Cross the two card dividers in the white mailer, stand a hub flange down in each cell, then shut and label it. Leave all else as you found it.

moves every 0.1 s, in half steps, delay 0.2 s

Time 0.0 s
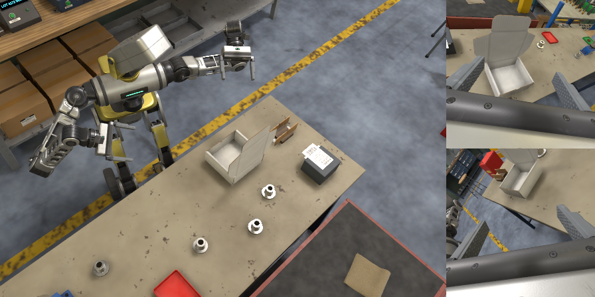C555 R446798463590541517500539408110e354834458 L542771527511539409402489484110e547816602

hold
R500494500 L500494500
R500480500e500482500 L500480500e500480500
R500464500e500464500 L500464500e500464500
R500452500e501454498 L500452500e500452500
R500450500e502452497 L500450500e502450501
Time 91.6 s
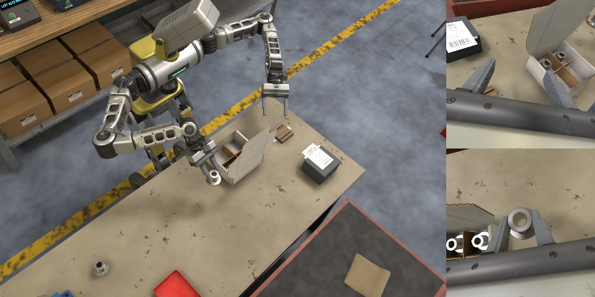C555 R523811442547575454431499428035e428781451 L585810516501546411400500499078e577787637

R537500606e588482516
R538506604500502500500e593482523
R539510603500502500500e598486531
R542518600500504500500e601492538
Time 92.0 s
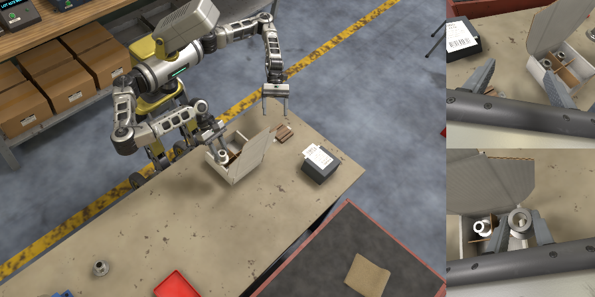C555 R532811468547575453429500430035e450776454 L585810516501546411400500499078e577787637

R544528597e600498546
R544540585500502500500
R542546570500502500500
R529546545501502498500
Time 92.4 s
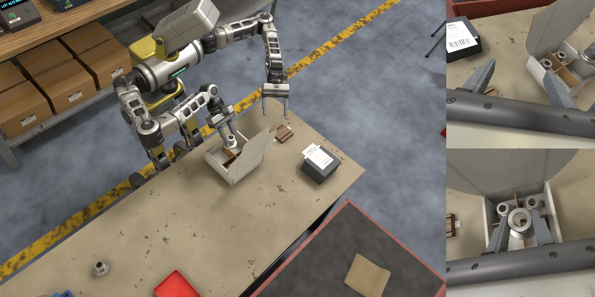C555 R540815487545575452427500431035e466775460 L585810516502546411400500498078e577787637

R514538523
R503520507
hold
R500498500
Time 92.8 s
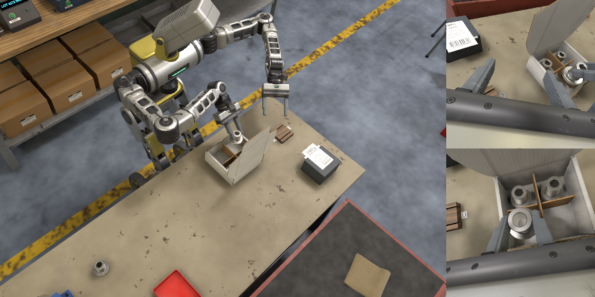C555 R547825497545575452426500432035e478779467 L585810516501546411400500499078e577787637

hold
R498502499
R498518499
R497538498502500501500
R497552498
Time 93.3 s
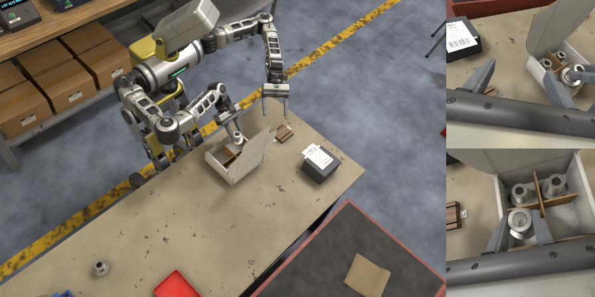C555 R546826497545575452427501432035e478780467 L585810516501546411400500499078e577787637

R498558499
R499550502
R499538502
R500526500
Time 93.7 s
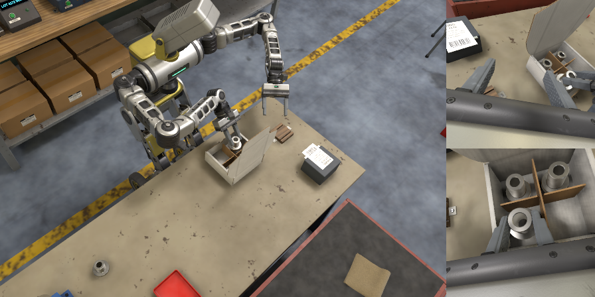C555 R546837497545576452427501432035e478787466 L585810516501546411400500499078e577787637

R500520500500500500510
R500512500500500500507
hold
hold
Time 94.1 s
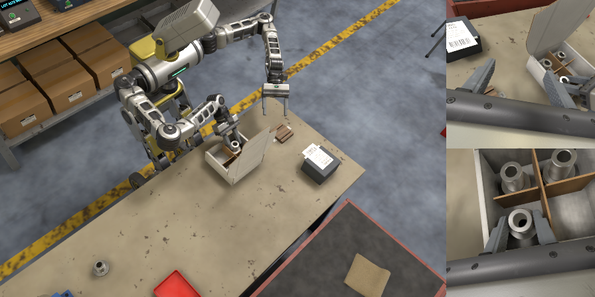C555 R546843497545576452427501432045e478790466 L585810516501546411400500499078e577787637

hold
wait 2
R495474504
R490448508e499464502
R486432512
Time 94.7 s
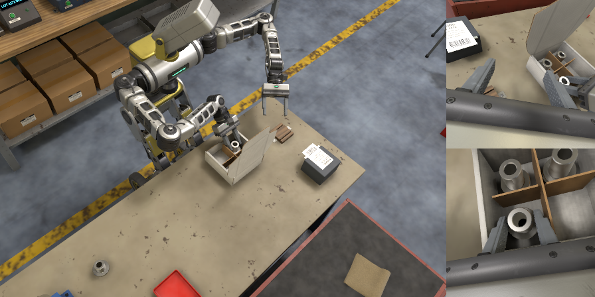C555 R546841497545576452427501432042e478789466 L585810516501546411400500499078e577787637

R482430510500502500503
R478444501
R477460491
R471470478
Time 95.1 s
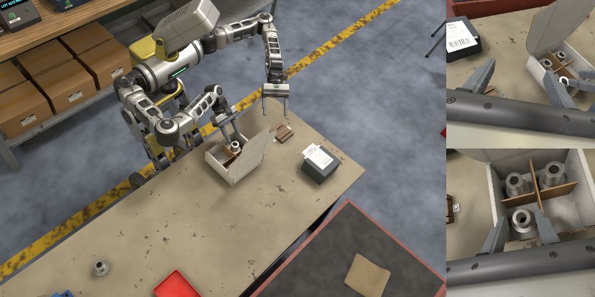C555 R542828499545576452426501433045e477781466 L585810516501546411400500499078e577787637

R461472465500500500506
R444476445
R431478428500500500503
R426484418
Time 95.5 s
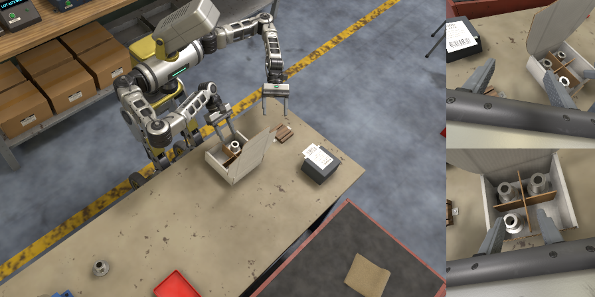C555 R534821491545576452426501433051e466778460 L585810516501546411400500499078e577787637

R425492415e377502463
R425498415499502502500
R425500415497502501504
R425502415
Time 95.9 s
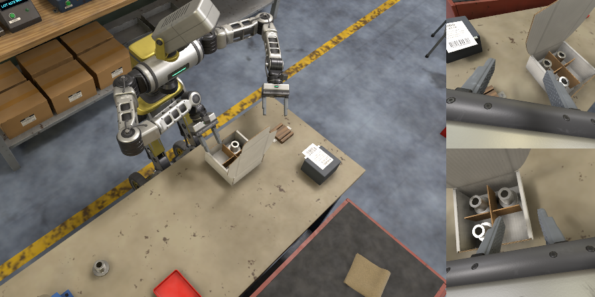C555 R520819476545576452426501433054e447778453 L585810516501546411400500499078e577787637

R426504413
R426504413
R426506413500500500504
R425508415
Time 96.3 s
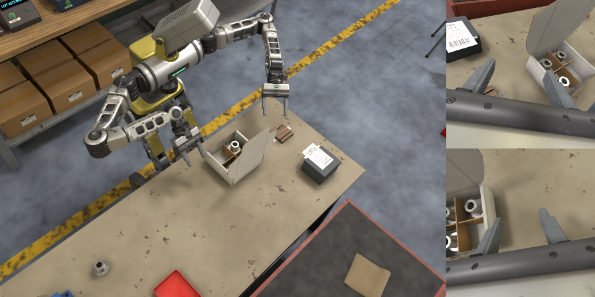C555 R502820456545575451426500433058e412784453 L585810516501546411400500499078e577787637

R426508413
R426508413
R425508415
R425510415
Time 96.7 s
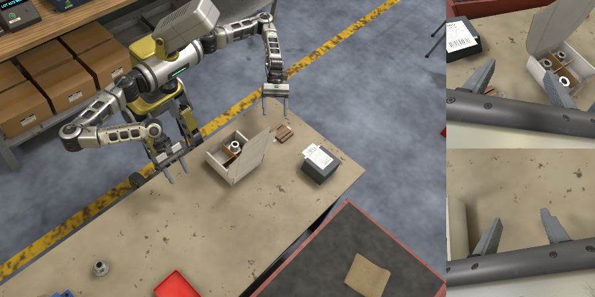C555 R486822437545575451426501433062e390788463 L585810516501546411400500499078e577787637

R425510415
R425510415499502502500
R425510415
R425510415e480510521 Le502500501
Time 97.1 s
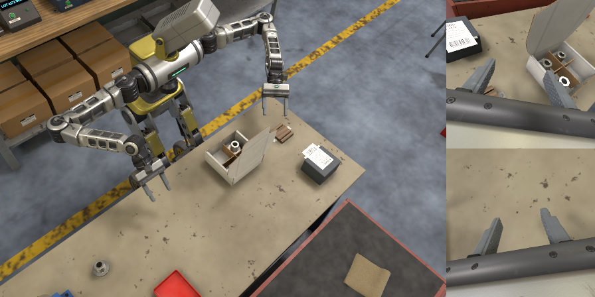C555 R472823422544575451426501433062e380790471 L585810516501546411400500499078e577787637

R425510415
R426510418
R426510418
R424510417
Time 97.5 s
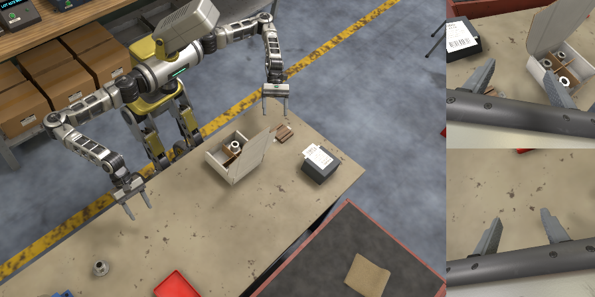C555 R456826404544575451425500433062e376791475 L585810516501546411400500499078e577787637

R424510417
R424512417
R424510417
R426510421
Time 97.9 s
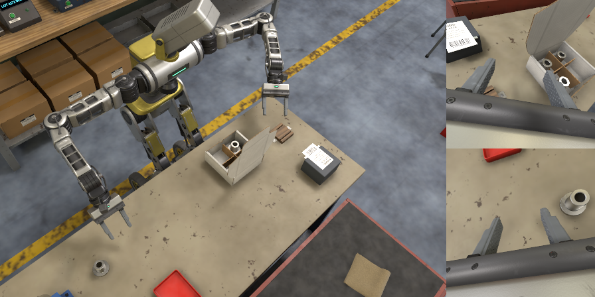C555 R439828386544575451426500433062e376791475 L585810516501546411400500499078e577787637

R433510429
R449508446
R464504462
R482502480
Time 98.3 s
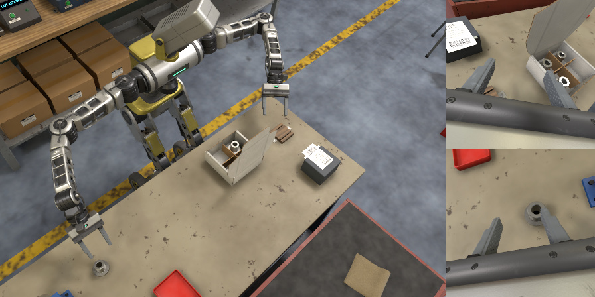C555 R424830369544575451426500433062e385790467 L585810516501546411400500499078e577787637

hold
hold
hold
R503520495
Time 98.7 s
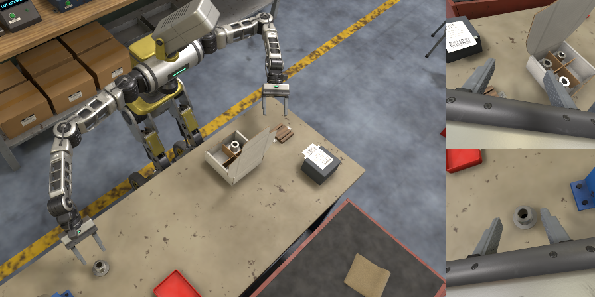C555 R421830367544575451426500433062e387790465 L585810516501546411400500499078e577787637

R507540488
R512552484
R513550482
R512542484
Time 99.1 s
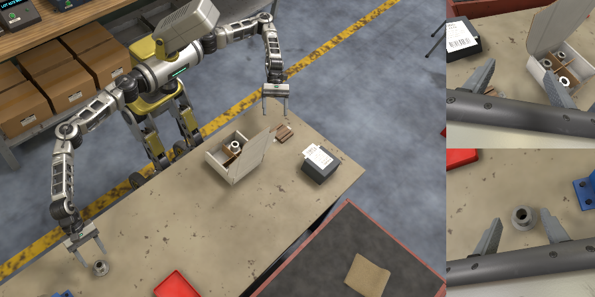C555 R423837365544575451425500433062e390792463 L585810516501546411400500499078e577787637

R512530488
R507514492
R502504497
hold
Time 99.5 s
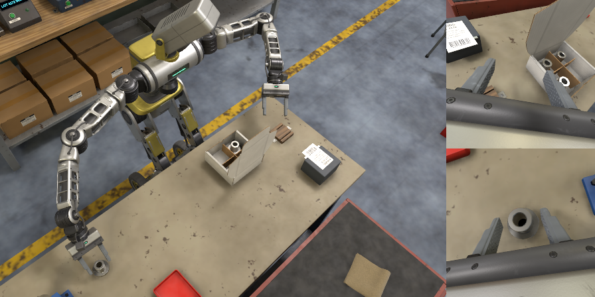C555 R425844362544575451425500433062e394794460 L585810516501546411400500499078e577787637

R500500500500500500460
R500500500500500500460
R500500500500500500460
R500500500500500500490
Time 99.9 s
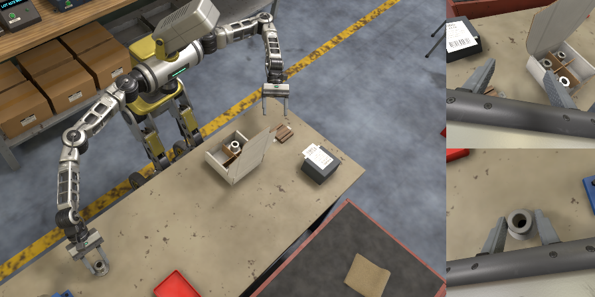C555 R425844362544575451425500433034e394794460 L585810516501546411400500499078e577787637

R500500500500500500490
R500500500500500500490
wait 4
R500474500
R502450501
R508430507
R512428514
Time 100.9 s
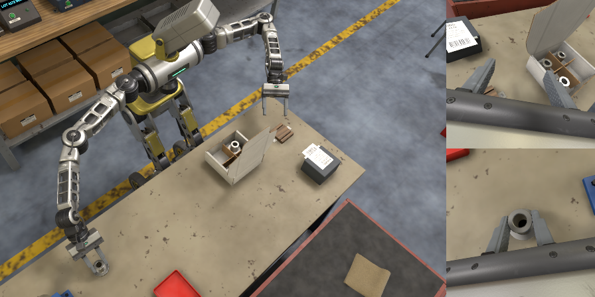C555 R425843362544576451426500433034e394793460 L585810516501546411400500499078e577787637

R515442518
R515460521
R525468529
R536464541
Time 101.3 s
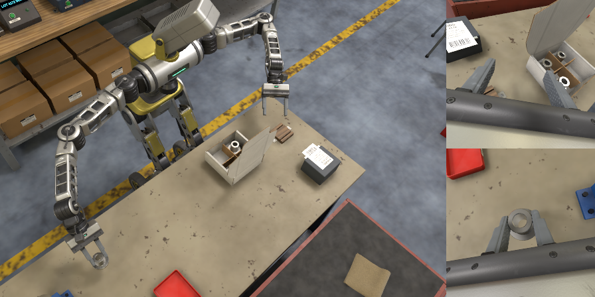C555 R427829365543576451425500433034e390790463 L585810516501546411400500499078e577787637

R551462559
R562464572
R569468579
R571470580
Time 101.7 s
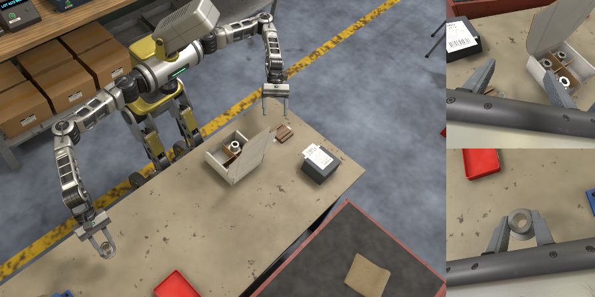C555 R436822375543575451425500434034e383790468 L585810516501546411400500499078e577787637

R572474583501498498500
R573478584
R573482584
R573484584
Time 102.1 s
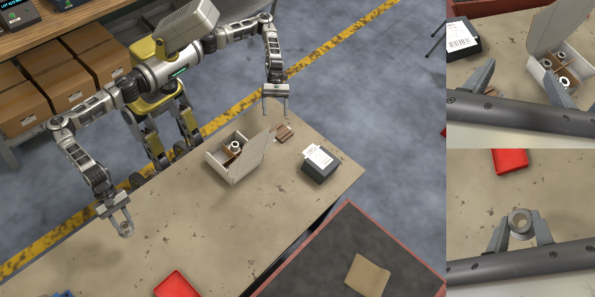C555 R449816390544575451425500433034e380790471 L585810516501546411400500499078e577787637

R572486583
R572488583
R573490584
R573490584
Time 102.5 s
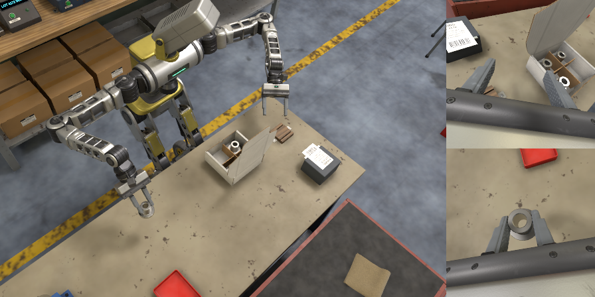C555 R466813409544575451426500433034e382789469 L585810516501546411400500499078e577787637

R573492584e541490471
R573492584e550484467
R573494584500498500500e559480463
R572496583
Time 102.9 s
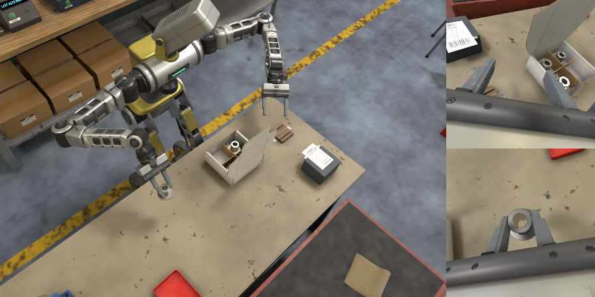C555 R480812425544575451426500433034e387788465 L585810516502546411400500499078e577787637

R572500583
R573500584
R573502584
R572504583
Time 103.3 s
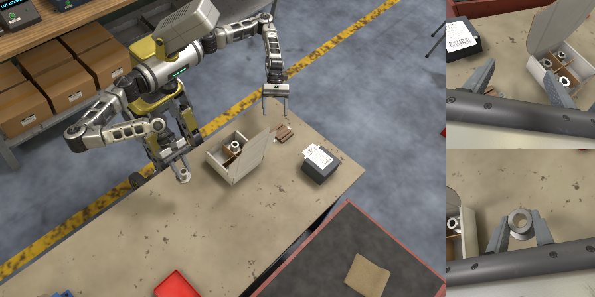C555 R498811445544575451426500433034e407783455 L585810516502546411400500498078e577787637

R572508583e614480485
R572512583501498498500e617482496
R572516583e618484506
R569524579e617494515
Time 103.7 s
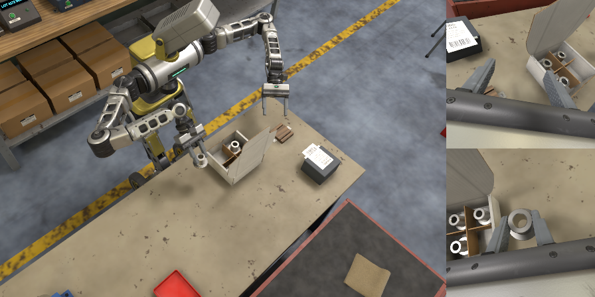C555 R511812460544575451426500433034e425781451 L585810516502546411400500498078e577787637

R563532573e607502520
R553540563500498500500
R534540541
R515536521
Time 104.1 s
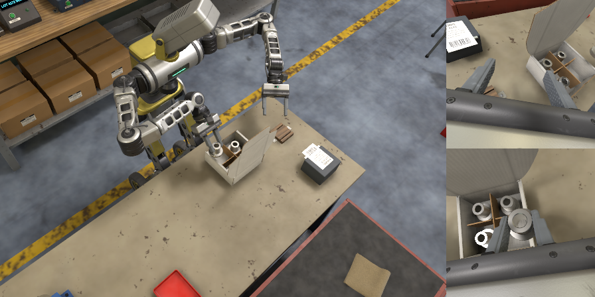C555 R528819478545575452427500432034e454780454 L585810516502546411400500498078e577787637

R504520505
hold
hold
R499498502
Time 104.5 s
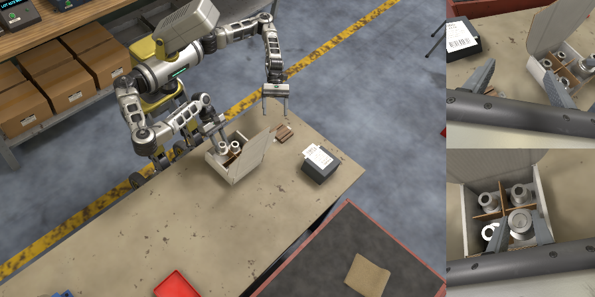C555 R531825482545575452427500432034e458782455 L585810516501546411400500499078e577787637

R499502502
R500518500
R500538500501500503500
R500552500
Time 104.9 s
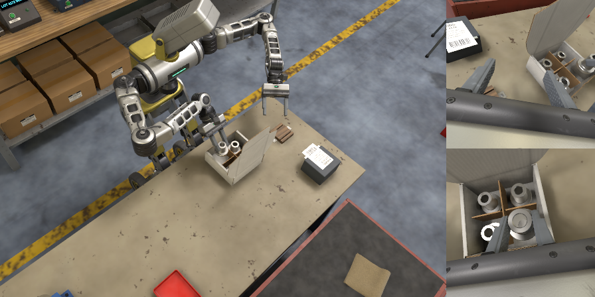C555 R531827482545575452427500432034e458783455 L585810516501546411400500499078e577787637

R500560500
R500550500
R499536502e503516499
R499526502e502508501
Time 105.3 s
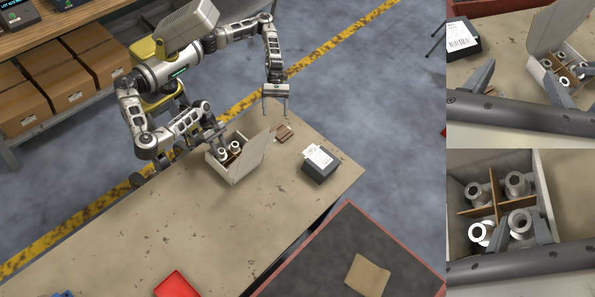C555 R531838482544576452427500432034e459788455 L585810516501546411400500499078e577787637

R500522500500500500510
R500512500500500500507
hold
hold
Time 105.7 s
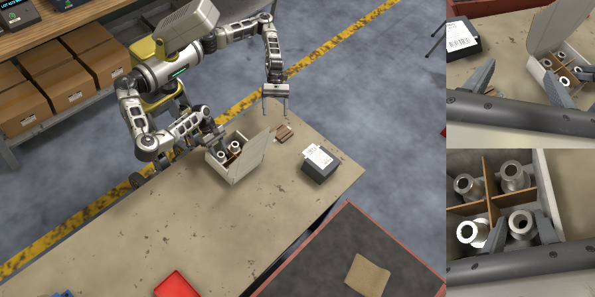C555 R531843482544576452427500432041e459792455 L585810516501546411400500499078e577787637

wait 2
R495478504
R490452508
R488436512
R488434512498498499509
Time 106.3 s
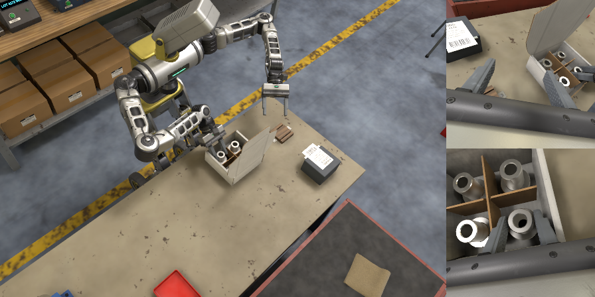C555 R531840483544576453427500432041e459789455 L585810516501546411400500499078e577787637

R490448508498492496500
R493466500497486493511 L498500499
R496476488496478488500 L493506489
R496476476493470484509e420496478 L485510479
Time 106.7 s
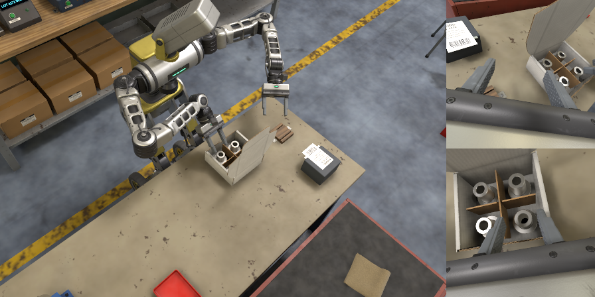C555 R528828485548575453430500429062e456784454 L585810516501546411400500499078e577787637

R495478466491466483500e403502479 L482512475
R495478462491466483508e396504486 L483512478
R495482457493468484500 L485514479
R494480452493468484500 L485512479
